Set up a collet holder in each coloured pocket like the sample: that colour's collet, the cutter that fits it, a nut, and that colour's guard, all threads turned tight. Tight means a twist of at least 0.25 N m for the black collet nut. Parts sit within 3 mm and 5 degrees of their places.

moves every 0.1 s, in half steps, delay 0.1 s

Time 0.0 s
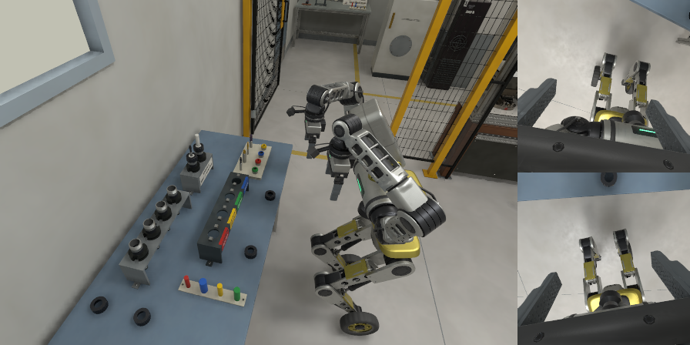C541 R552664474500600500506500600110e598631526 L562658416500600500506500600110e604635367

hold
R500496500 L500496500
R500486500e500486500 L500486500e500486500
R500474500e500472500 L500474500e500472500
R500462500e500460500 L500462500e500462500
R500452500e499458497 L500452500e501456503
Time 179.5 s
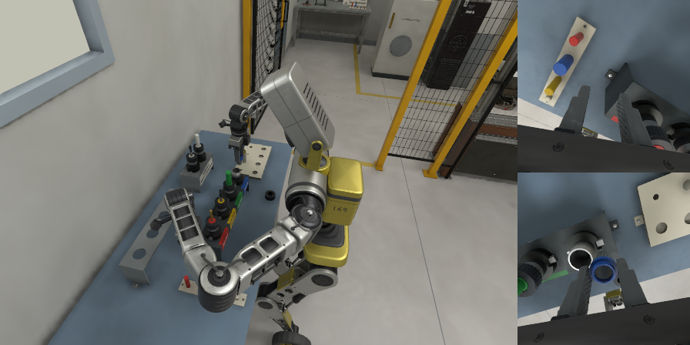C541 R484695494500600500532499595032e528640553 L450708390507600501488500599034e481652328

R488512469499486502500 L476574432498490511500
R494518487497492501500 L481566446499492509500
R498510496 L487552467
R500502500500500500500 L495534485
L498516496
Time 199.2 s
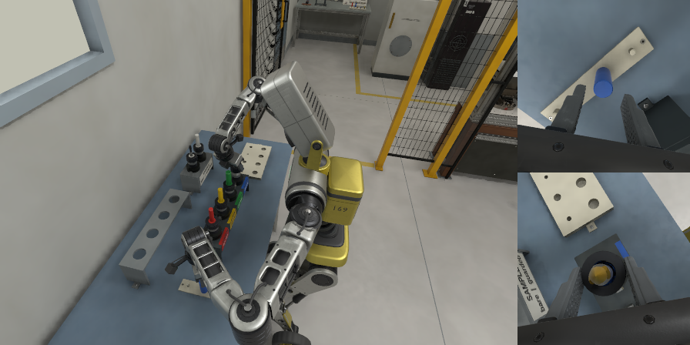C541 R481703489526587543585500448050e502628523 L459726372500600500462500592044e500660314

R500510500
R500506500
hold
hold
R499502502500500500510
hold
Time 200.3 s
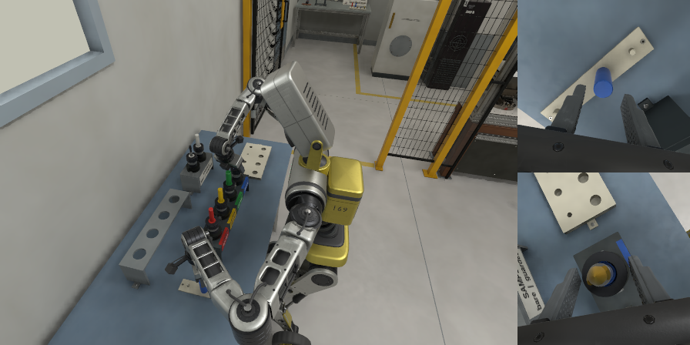C541 R481705489522587544589500454060e501628522 L459726372500600500462500592044e500660314

R492502502481416505500
R491502499477402503500e539500551
R492502498476398497500e546506560
R496500495478396494500e548518564
R499502495480396490500 L500500500
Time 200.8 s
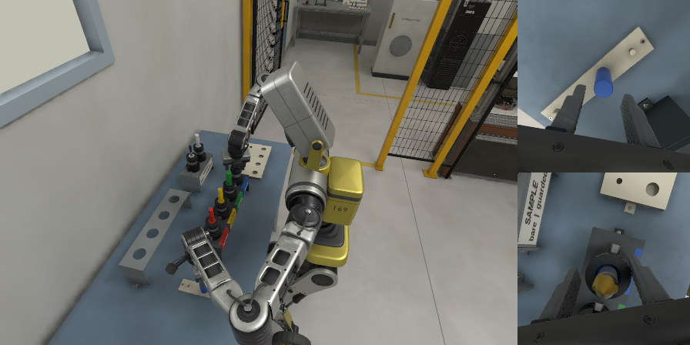C541 R479705489492594533597500525060e509628534 L459726372500600500462500592044e500660314

R500502496481398484500
R502502497485398482500e540528543
R505502496489398479500
R507500497493396477500
R506500501496406479500
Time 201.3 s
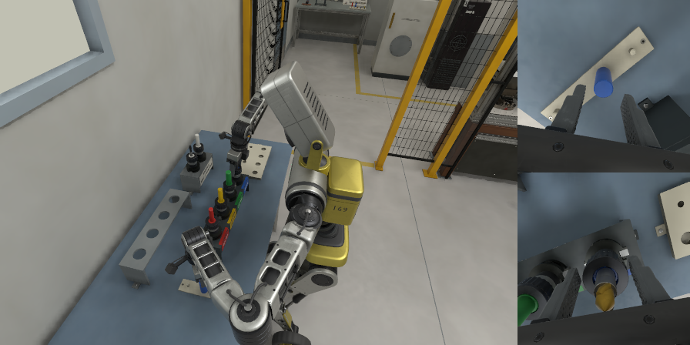C541 R480706487489599503527500596060e520636547 L459726372500600500462500592044e500660314

R505500503500424484500
R504500500502448489478
R503500499501476494500
hold
hold
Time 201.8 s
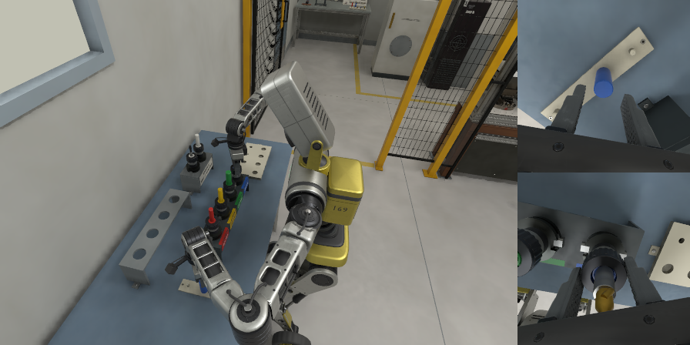C541 R481706488500600500478500598050e520640548 L459726372500600500462500592044e500660314

R499500502500514500500e501492498
R499500502500536500500
R499500502500566500500
R499500502500594500500e502488497
R499500502500610500500
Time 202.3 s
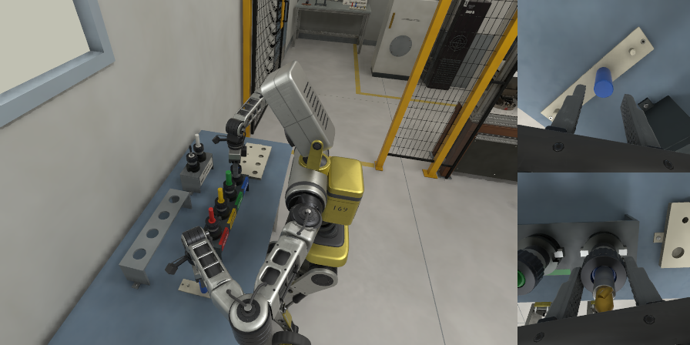C541 R481706487500600500513500599050e520638547 L459726372500600500462500592044e500659314

R499502502500616500500
R499502502500616500500e503484495
R499502502500616500500
R501502503500616500500
R501502503500618500500e503484495
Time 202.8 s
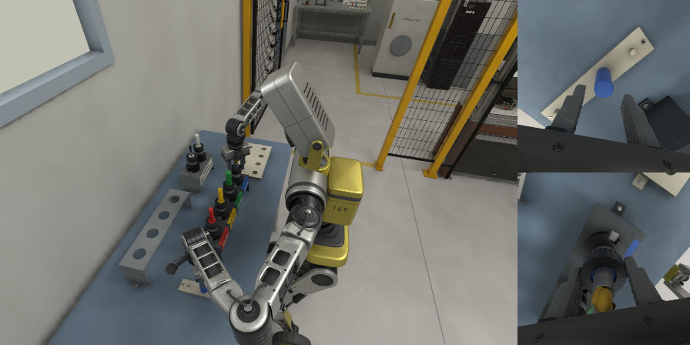C541 R481706487500600500592500539050e520635546 L459726372500600500462500592044e500660314

R501502503500618500500
R501502503500616500500
R501502503500616500500e502482492
R501502503500616500500
R501502503500616500500
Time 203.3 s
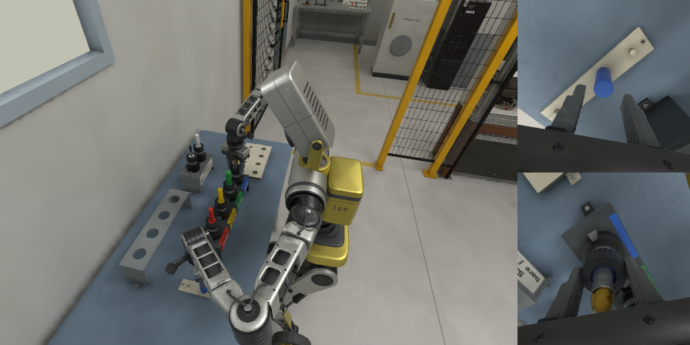C541 R481706487500600499579500439050e521631545 L459726372500600500462500592044e500660314

R501502503501616498500e502480489
R502502501501616498500
R502502501500616500500
R502502501500616500500e501496498
R502502501500616500500
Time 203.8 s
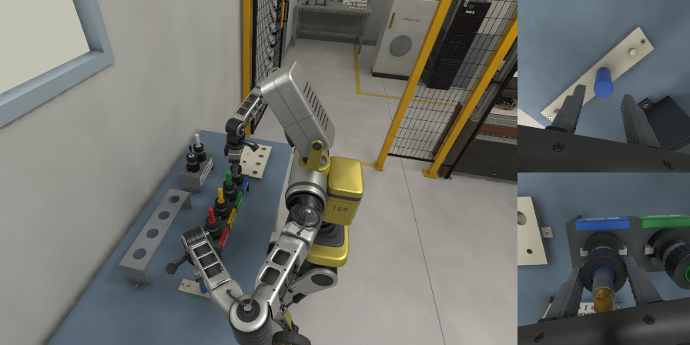C541 R481706488499600500485500401050e521626542 L459726372500600500462500592044e500660314

R502502501500616500500e500500500
R502502501498614499500e499504502
R502502501498614499500
R502502501500616500500
R502502501500604500500
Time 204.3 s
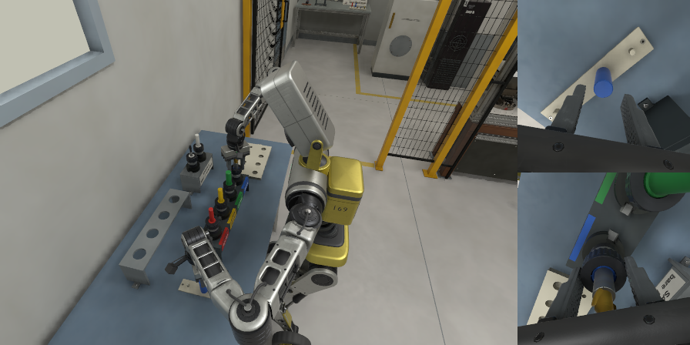C541 R481706488500600500407500464050e521625542 L459726372500600500462500592044e500659314

R500502500500582500500
R500502500500552500500
R500502500500524500500
hold
hold
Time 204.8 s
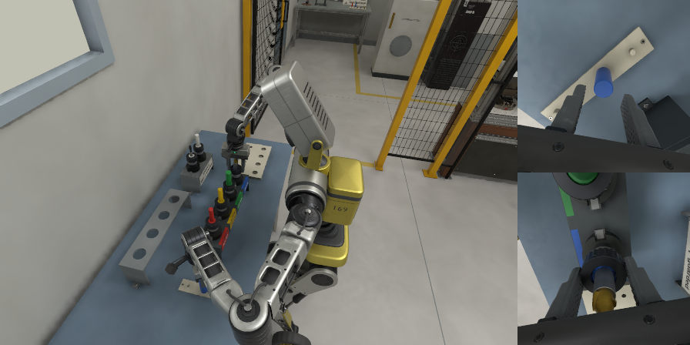C541 R481706488500600500401500516050e522622540 L459726372500600500462500592044e500659314

R500502500500500500510
hold
hold
R500500500500498500500
R500500500500494500500
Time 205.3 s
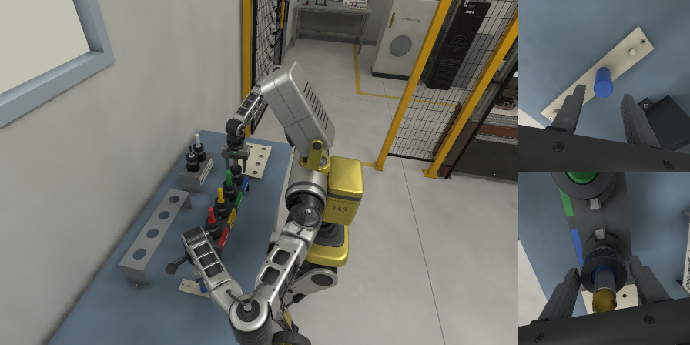C541 R481706488500600500401500517060e521623540 L459726372500600500462500592044e500659314

R500500500500474500500
R500500500500450500500
R500500500500422500500e500512507
R500500500500402500500
R500500500500392500500
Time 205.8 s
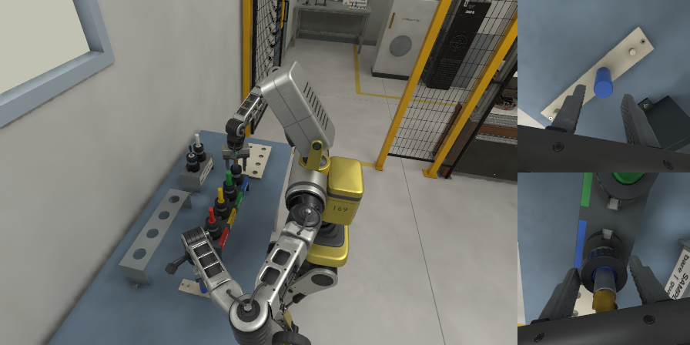C541 R481706488500600500404500473060e521624541 L459726372500600500462500592044e500660314

R500500500500390500500
R500500500500390500500e498514508
R500500500500390500500
R500500500500390500500
R500500500500390500500
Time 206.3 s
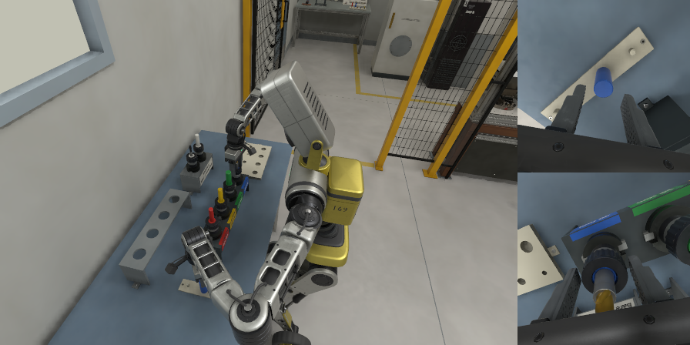C541 R481706488500600500472500404060e521629544 L459726372500600500462500592044e500659314

R500500500500390500500e499512506
R500500500500390500500
R500500500500390500500
R500500500500390500500
R500500500500390500500e500510504
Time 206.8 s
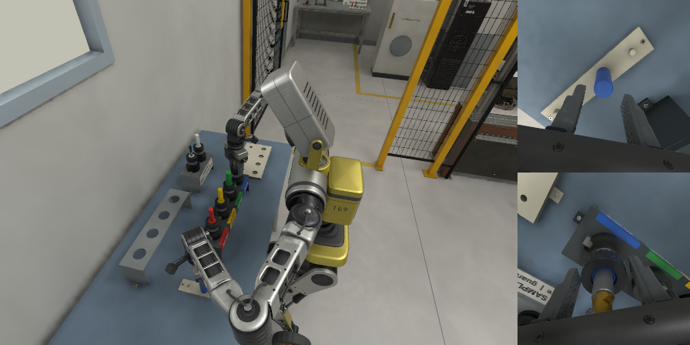C541 R481706488500600500567500425060e520634546 L459726372500600500462500592044e500659314

R500500500500390500500
R498500499500390500500
R500500500500390500500e500512504
R500500500500390500500
R500498500500390500500
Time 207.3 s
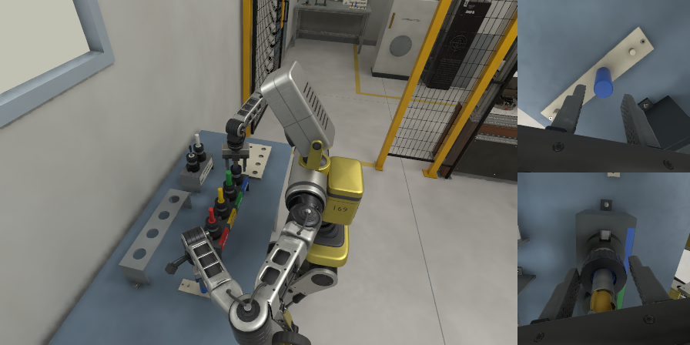C541 R481706488500600500599500517060e520637547 L459726372500600500462500592044e500660314

R500500500500390500500e499510502
R500500500500390500500
R500500500500390500500
R500500500500394500500e497508501
R500500500500410500500
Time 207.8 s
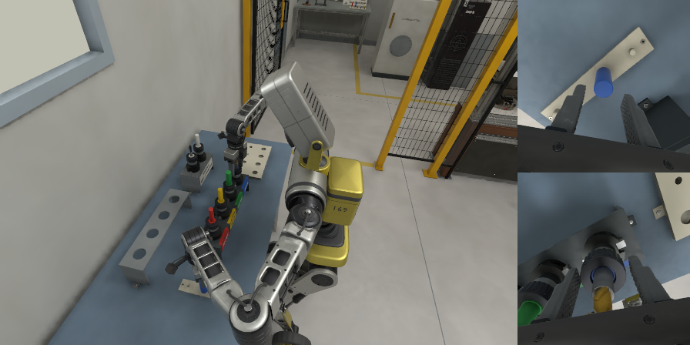C541 R481706488500600500538500592060e520641548 L459726372500600500462500592044e500660314

R500500500500432500478
R500500500500462500500
hold
hold
R500500500500504500500
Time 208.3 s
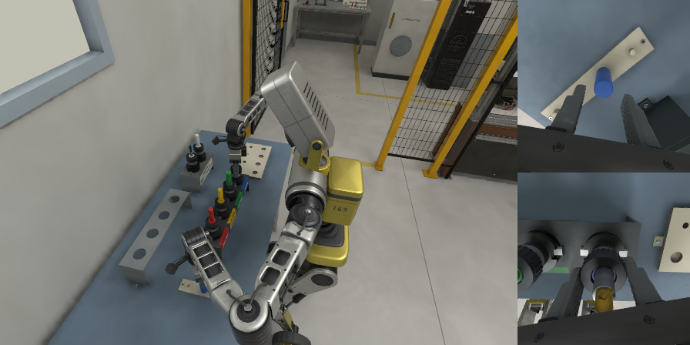C541 R481706488500600500497500600049e519642548 L459726372500600500462500592044e500660314

R500500500500524500500
R500500500500552500500
R499500502500582500500e500488496
R499500502500602500500
R499500502500612500500
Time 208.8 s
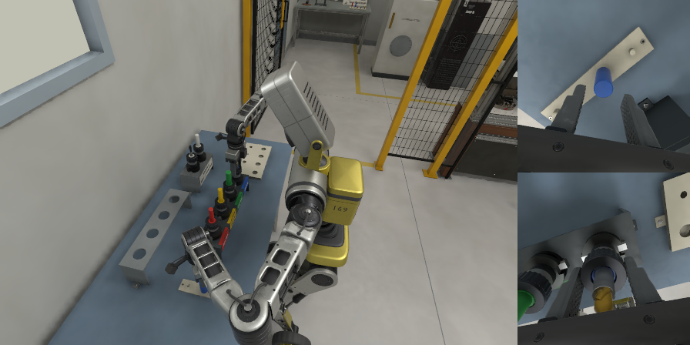C541 R481706487500600500541500591049e519641548 L459726372500600500462500592044e500660314

R499500502500616500500e500486493
R499500502500616500500
R501500503500616500500
R501500503500614500500e501486494
R501500503500614500500
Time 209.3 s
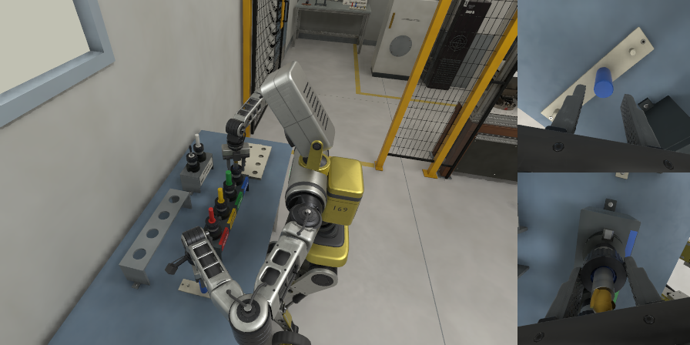C541 R481706487500600500600500509049e520638547 L459726372500600500462500592044e500660314

R501500503500616500500
R501500503500616500500e501484494
R502500501500616500500
R502500501500616500500
R502500501500614500500e502484492
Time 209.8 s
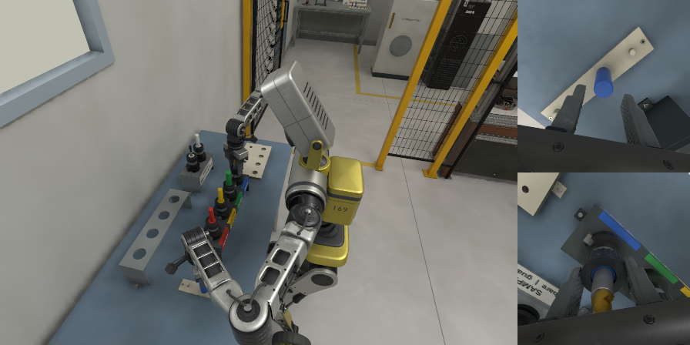C541 R481706487499600500557500418049e520634546 L459726372500600500462500592044e500659314

R502500501498614499500
R502500501498616499500
R502500501498616499500e502480492
R502500501498614499500
R502500501500614500500
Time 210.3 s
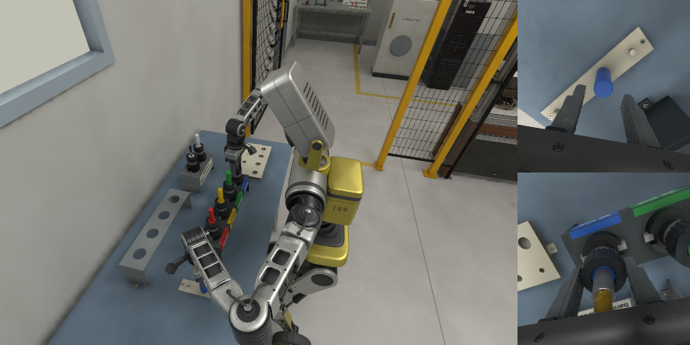C541 R481706488500600500457500410049e521630544 L459726372500600500462500592044e500660314

R502500501500616500500e504480489
R502500501500616500500
R502500501500616500500
R502500501500612500500e503476488
R500500500500592500500
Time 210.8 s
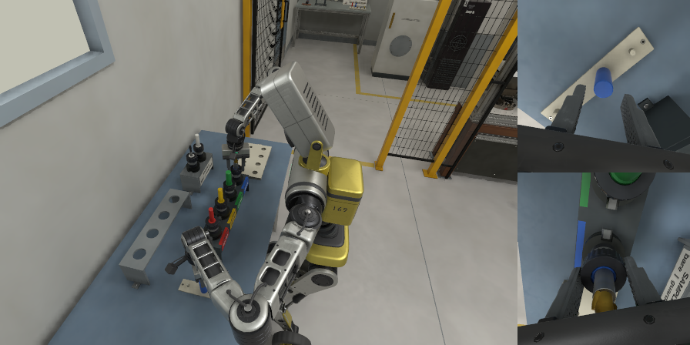C541 R481706488500600500400500494049e521625541 L459726372500600500462500592044e500660314

R500500500500568500500
R500500500500538500500
hold
hold
hold
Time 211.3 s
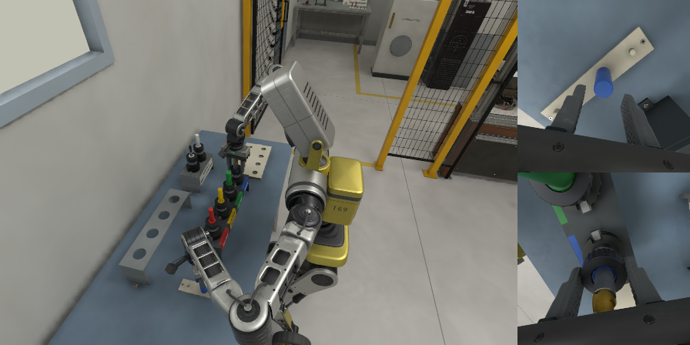C541 R481706488500600500406500535049e521621539 L459726372500600500462500592044e500660314

R500500500500500500511
hold
hold
hold
R500500500500486500500
R500500500500462500500
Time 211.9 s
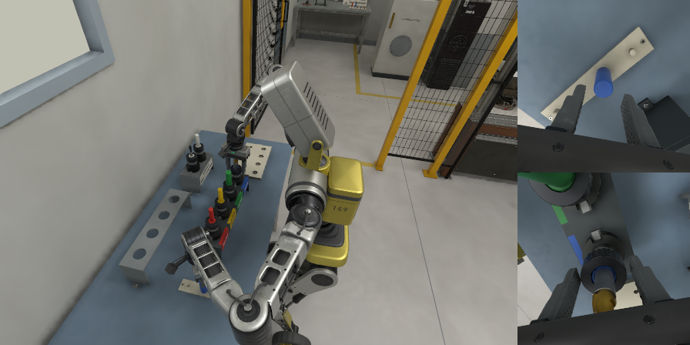C541 R481706488500600500406500535060e521621539 L459726372500600500462500592044e500660314

R500500500500434500500
R500500500500408500500
R500502500500392500500e498518511
R500502500500386500500
R500500500500386500500
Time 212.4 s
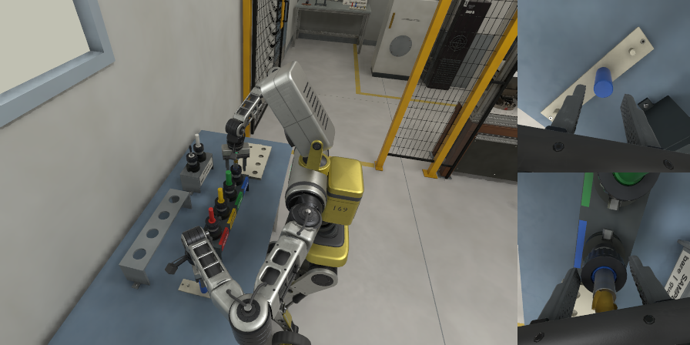C541 R481706488500600500404500470060e521625542 L459726372500600500462500592044e500660314

R500500500500386500500
R500500500500386500500e498514508
R500500500500384500500
R500500500500384500500
R502500501500386500500
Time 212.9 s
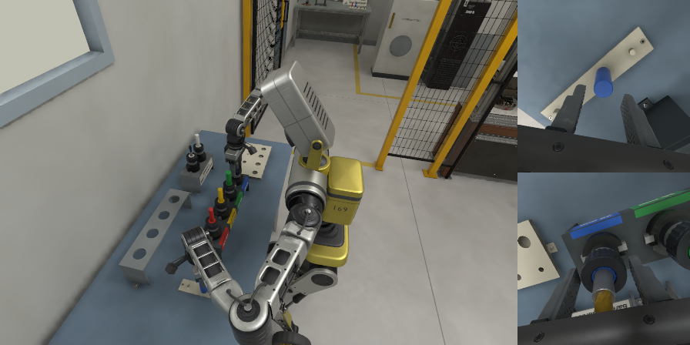C541 R481706488500600500479500402060e520630544 L459726372500600500462500592044e500659314

R500500500500386500500e500512504
R500500500500386500500
R500500500500386500500
R500500500500386500500e499512506
R500500500500384500500
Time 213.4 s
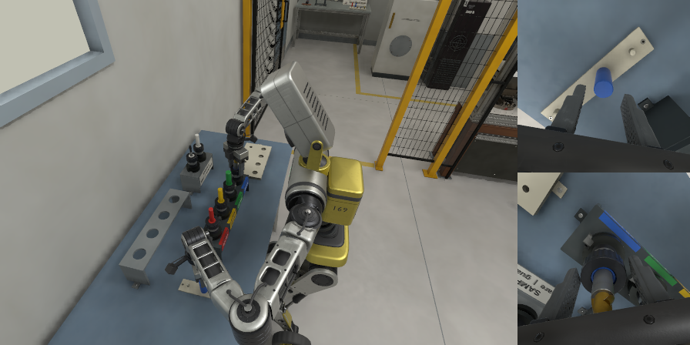C541 R481706488500600500574500433060e520635546 L459726372500600500462500592044e500660314

R500500500500384500500
R500500500500386500500e500512504
R500500500500386500500
R500500500500386500500
R500500500500386500500e499510502
